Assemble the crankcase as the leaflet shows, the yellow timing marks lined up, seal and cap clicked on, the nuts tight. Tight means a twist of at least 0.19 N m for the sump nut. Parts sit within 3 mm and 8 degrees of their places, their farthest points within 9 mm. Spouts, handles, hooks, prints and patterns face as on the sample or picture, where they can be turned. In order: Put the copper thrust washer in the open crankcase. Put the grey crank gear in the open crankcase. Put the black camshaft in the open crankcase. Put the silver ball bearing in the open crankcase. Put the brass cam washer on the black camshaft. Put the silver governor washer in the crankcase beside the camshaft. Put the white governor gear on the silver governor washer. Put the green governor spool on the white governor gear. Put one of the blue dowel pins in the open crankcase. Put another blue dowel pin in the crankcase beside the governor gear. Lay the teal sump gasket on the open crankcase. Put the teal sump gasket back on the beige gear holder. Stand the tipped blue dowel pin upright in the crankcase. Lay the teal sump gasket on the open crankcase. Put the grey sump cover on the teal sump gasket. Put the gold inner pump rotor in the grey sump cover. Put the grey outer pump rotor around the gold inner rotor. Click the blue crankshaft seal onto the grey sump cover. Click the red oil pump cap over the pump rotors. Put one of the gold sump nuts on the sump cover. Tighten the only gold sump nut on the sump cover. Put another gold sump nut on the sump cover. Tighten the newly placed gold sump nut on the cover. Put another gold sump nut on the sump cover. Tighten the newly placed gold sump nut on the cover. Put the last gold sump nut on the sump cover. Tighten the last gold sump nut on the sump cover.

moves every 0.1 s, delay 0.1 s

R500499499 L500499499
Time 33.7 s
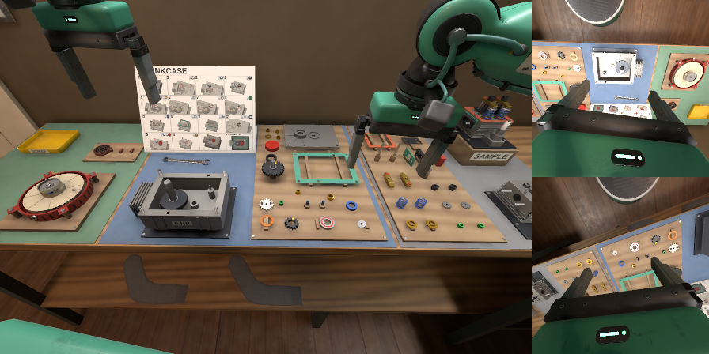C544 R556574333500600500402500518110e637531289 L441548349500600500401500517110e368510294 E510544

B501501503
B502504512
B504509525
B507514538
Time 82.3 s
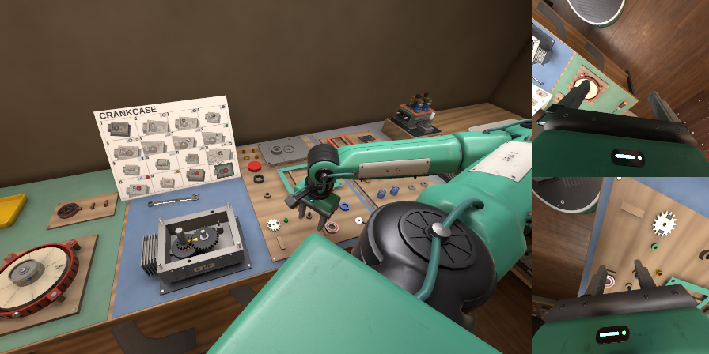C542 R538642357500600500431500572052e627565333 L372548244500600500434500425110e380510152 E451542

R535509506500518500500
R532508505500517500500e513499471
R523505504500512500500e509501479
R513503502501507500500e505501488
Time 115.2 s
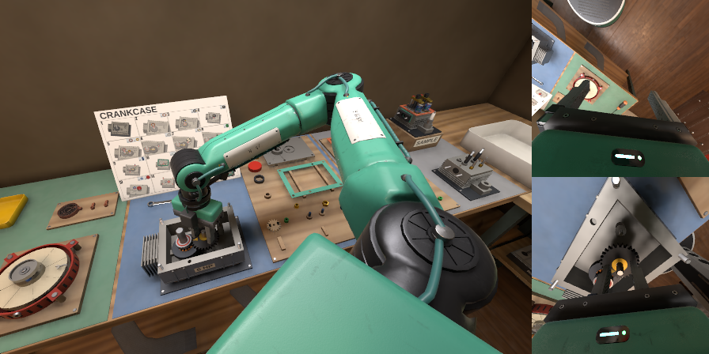C542 R462636341497599490592499461036e546560384 L372548244500600500434500425110e381510152 E451542

R510476502502503500500
R516475503503505499500
R527481505504507498500
R539491509504509497500
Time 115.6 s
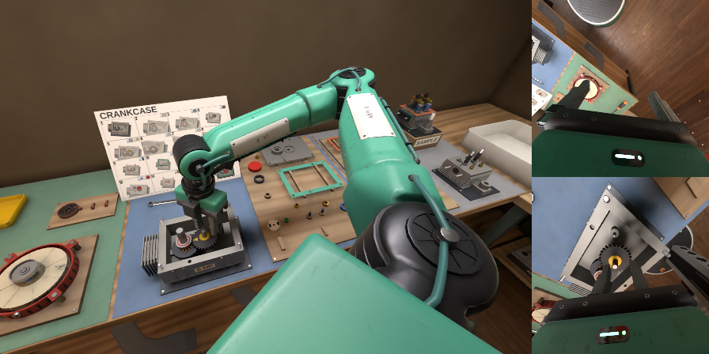C542 R466627342497600493590500456036e551557383 L372548244500600500434500425110e381510152 E451542

R548500511505510497500
R553506512506511497500e550503488
R554510512506512496500
R553511512505511496500 L501499499
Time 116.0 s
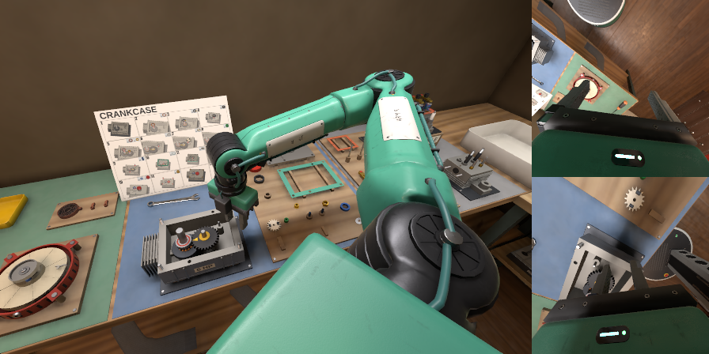C542 R489628348501600502581500441036e574558378 L372548244500600500434500425110e380510152 E451542

R553512511505511496500
R553512511505511496500
R553512512505512495500
R553512513505512495500
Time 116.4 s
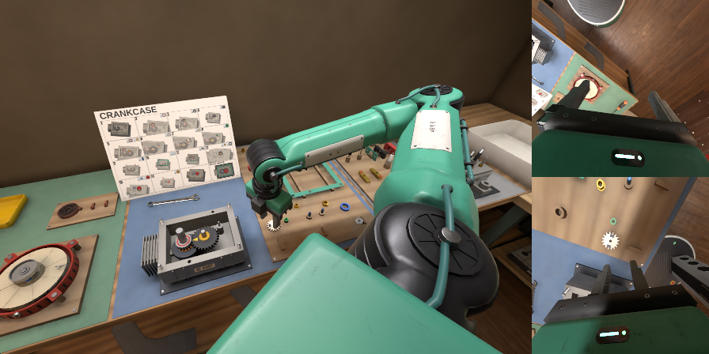C542 R511634353508599508570500429036e596563366 L372548244500600500434500425110e380510152 E451542

R552512513505511495500
R552511512504511495500
R553511510504511494500e539507460
R553511509504511494500e535506460
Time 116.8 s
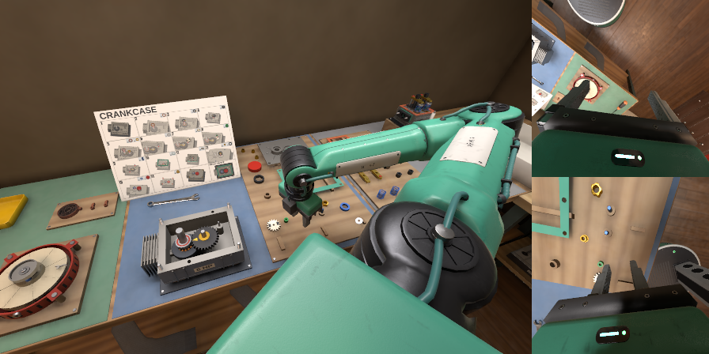C542 R533639358517598512558500418036e615566350 L372548244500600500434500425110e380510152 E451542

R553511509504511495500e532502458
R554511509503511494500e528500459
R554511509503511494500
R552511510503511494500
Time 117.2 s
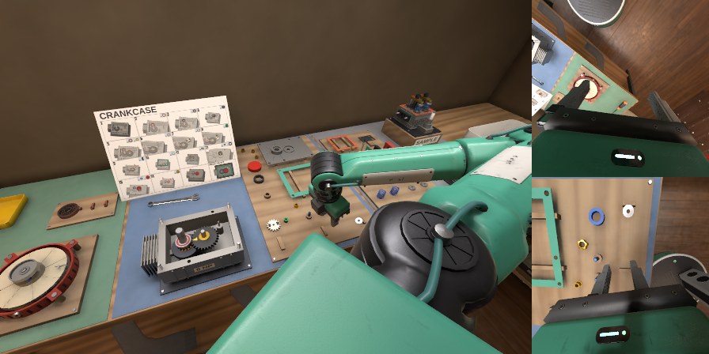C542 R555644362526596512544500410036e627566332 L372548244500600500434500425110e380510153 E451542

R546510509503510495500
R537507507502508496500
R525504504502505497500
R514502502501503498500e504501492
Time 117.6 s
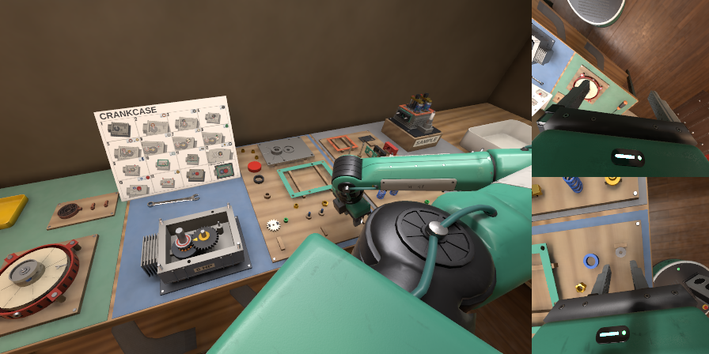C542 R570647365533594511533500406036e631564323 L372548244500600500434500425110e380510153 E451542

R506501500
hold
hold
hold
hold
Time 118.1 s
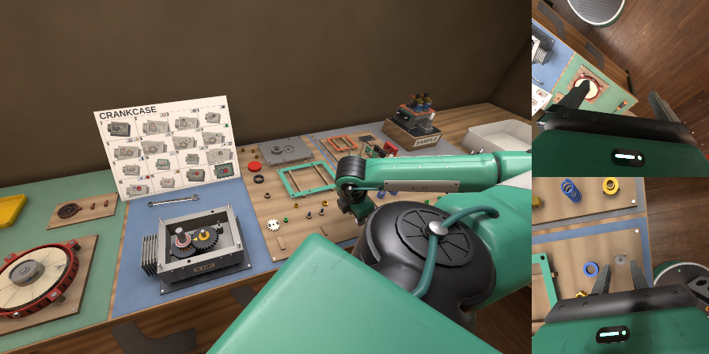C542 R573648365534593511532500405036e632564321 L372548244500600500434500425110e380510153 E451542

hold
R500499499
hold
hold
R500499499
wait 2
R503502500501504498500
R506505500501508496500
R507507501501508496500
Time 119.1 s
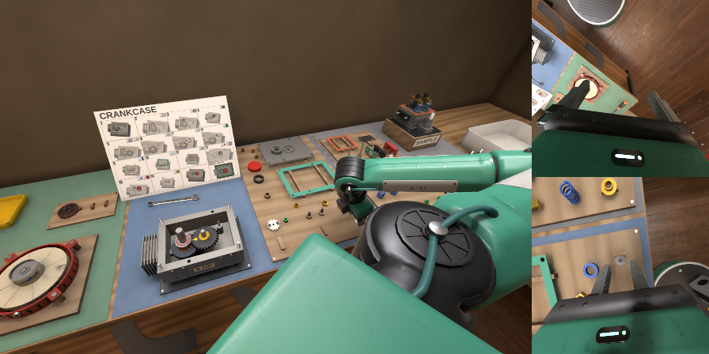C542 R573648365536592511528500404036e632564322 L372548244500600500434500425110e380510153 E451542

R507508501501506497500
R506507501
R504505500500501500500
R502502499
